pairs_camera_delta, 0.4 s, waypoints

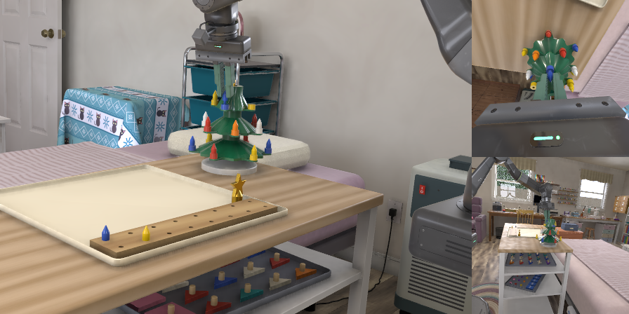R -23 -145 1404, 4 90 44, -91 -14 38, 10. Base. Camera 1158, 6 -97 -22

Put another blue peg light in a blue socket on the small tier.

position x=+0 y=+4 z=+1 rotation rx=+0.0 ry=+0.4 rz=+0.1 grip=-2 | base forward=+0 left=+0 turn_left=+0.0
